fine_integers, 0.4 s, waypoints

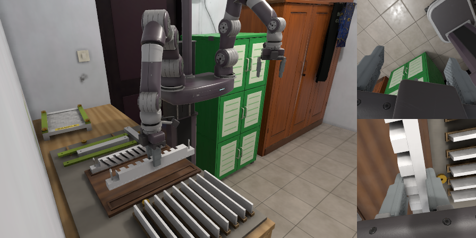R 339 -465 139, -1 0 -100, 100 0 -1, 30. L 327 209 354, 0 0 -100, -71 -70 0, 94. Base. Camera 948 -782 592, -75 53 -39, 58 81 -2
33928,-46456,13927,-22142,-22213,47,2958,32728,20943,35383,28971,-12083,-4,9400,0,0,0

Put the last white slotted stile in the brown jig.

33837,-46514,7886,-22142,-22215,41,44,32752,20891,35382,28979,-12086,14,9400,-1,0,-2
